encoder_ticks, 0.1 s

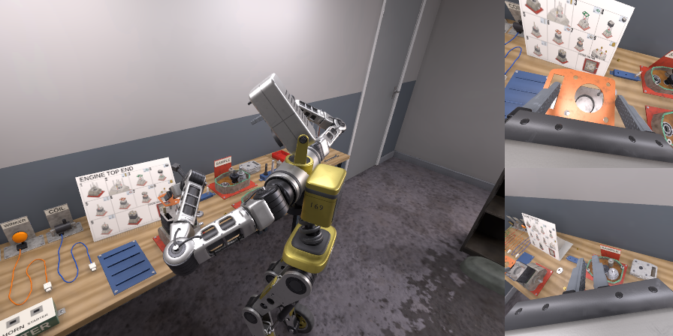R joints 67 100 -32 128 -85 64 24, 405 -347 449, 80 17 -57, 20 -98 -1, 14. L joints 56 56 -52 128 -131 72 42, 484 162 260, 68 -28 -68, -38 -92 0, 102. Torso joints 414. Base. Camera -201 860 893, 39 -79 -47, -88 -47 4
2812,3187,1686,3500,1083,2774,2327,14,2686,2682,1455,3503,562,2866,2525,102,414,0,0,2048

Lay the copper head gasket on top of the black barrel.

2812,3187,1686,3500,1083,2774,2327,14,2667,2684,1450,3496,549,2848,2524,98,414,0,0,2048
